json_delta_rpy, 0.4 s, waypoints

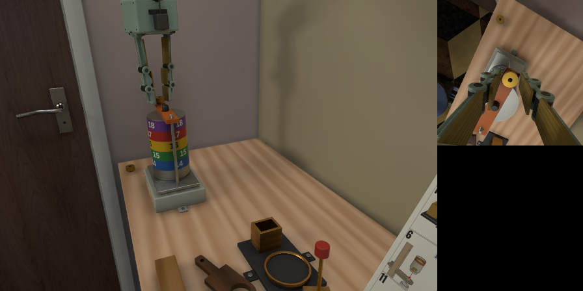R 542 822 1077, 0 0 -100, 94 35 0, 38. Camera 408 -43 1273, 31 87 -39, 94 -35 -3

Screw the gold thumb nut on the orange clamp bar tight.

{"arm": {"rotation": {"roll": 0.0, "pitch": 0.0, "yaw": 38.4}}}
